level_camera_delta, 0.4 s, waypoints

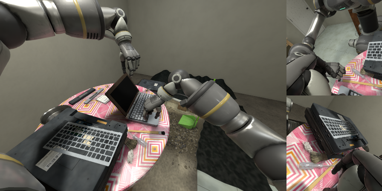R 36 343 278, 0 100 1, -98 0 -20, 19, tips 12 18 105, 13 61 105, 5 36 63, -8 34 56, -18 33 50. L -66 173 371, -10 99 -5, -62 -2 79, 22, tips 13 -15 104, 13 -63 105, 5 -37 62, -8 -34 55, -18 -33 50. Camera 461, 0 61 79, 100 0 0

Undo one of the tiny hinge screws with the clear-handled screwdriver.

R488523457499445500499t500500500i500500500m500500500r500500500l500500500 L511483495506473493499t500500500i500500500m500500500r500500500l500500500
